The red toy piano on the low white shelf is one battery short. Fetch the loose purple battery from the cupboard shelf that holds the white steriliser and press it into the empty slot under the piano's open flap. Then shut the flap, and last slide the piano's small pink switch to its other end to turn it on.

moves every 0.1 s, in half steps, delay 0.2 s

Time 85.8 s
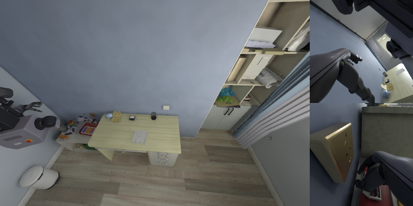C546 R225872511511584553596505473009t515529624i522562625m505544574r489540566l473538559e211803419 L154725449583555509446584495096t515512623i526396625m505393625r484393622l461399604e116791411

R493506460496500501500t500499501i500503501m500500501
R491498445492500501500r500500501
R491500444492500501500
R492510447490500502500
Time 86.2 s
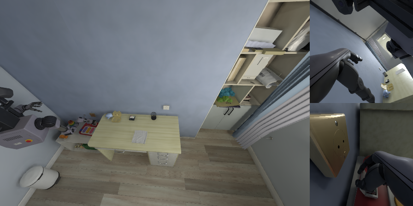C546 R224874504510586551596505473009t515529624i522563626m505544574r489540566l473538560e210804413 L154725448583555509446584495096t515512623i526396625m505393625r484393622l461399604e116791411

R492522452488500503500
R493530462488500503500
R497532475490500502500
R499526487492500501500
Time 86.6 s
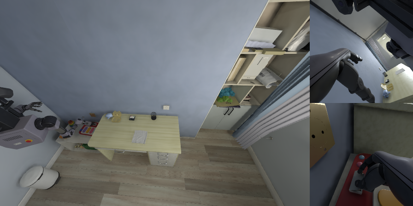C546 R222878494509589544596504473010t515529625i522564626m505544575r489540566l473538560e210805407 L154725448583555509446584495096t515512623i526396625m505393625r484393622l461399604e116791411

R500520496
R499518498
R500522496497500499500t499499500
R500520494
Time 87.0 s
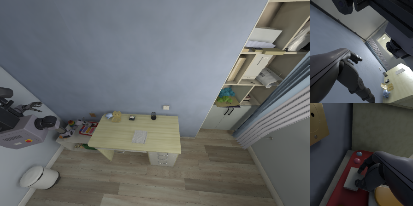C546 R222882492508591541596504473009t517530624i522564626m505544575r489540566l473538560e210804408 L154725449583555509446584495096t515512623i526396625m505393625r484393622l461399604e116791411

R502518495t497498500
Rt496497501
hold
Rt495497501
hold
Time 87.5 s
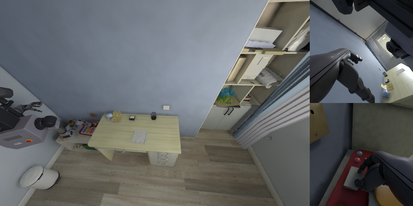C546 R222882492508591541596504473008t517531624i522564626m505544575r489540566l473538560e209804408 L154725449583555509446584495096t515512623i526396625m505393625r484393622l461399604e116791411

R502518495497502499500t494496501
hold
hold
Rt494495501i500501500
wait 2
Rt494494502
Ri500499500
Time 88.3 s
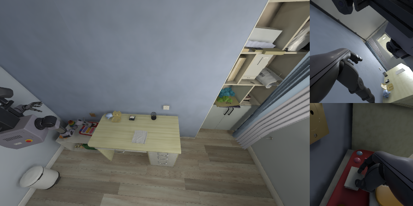C546 R222882493508591541596504472009t516530624i522565626m505544575r489540566l473538560e209804408 L154725449583555509446584495096t515512623i526396625m505393625r484393622l461399604e116791411

Rt493494502
Rt493493501
hold
hold
Rt494493501
hold
Rt493492501
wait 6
Rt494491500
R499518492
R505504491495504498500
R513484490493508498500
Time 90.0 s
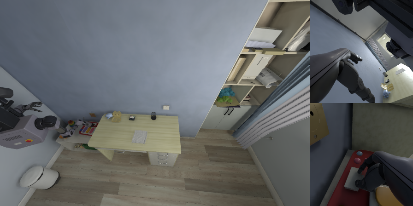C546 R222882493508591541596504472010t515529624i522564626m505544575r489540566l473538560e210804408 L154725449583555509446584495096t515512623i526396625m505393625r484393622l461399604e116791411

R532476487491516499500t494494501
R552482490490524502500t501503500
R561492491488528503500t505507500
R557500492490526502500
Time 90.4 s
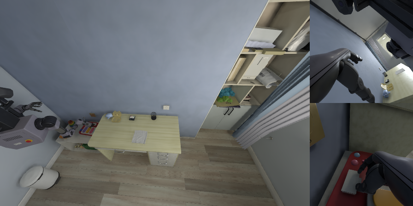C546 R225879491510592537594503467017t509521625i522564626m505544575r489540566l473538560e211805408 L154725448583555509446584495096t515512623i526396625m505393625r484393622l461399604e116791411

R539514491491520504500
R526528494491514504500t502502500
R512534497
R504532500496502501500
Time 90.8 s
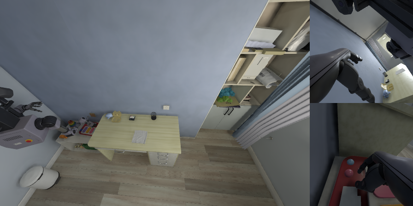C546 R237880488513595528586503449011t514528625i522564626m505544575r489540566l473538560e218804414 L154725448583555509446584495096t515512623i526396625m505393625r484393622l461399604e116791411

R500522500496500501500
R500510500
hold
hold
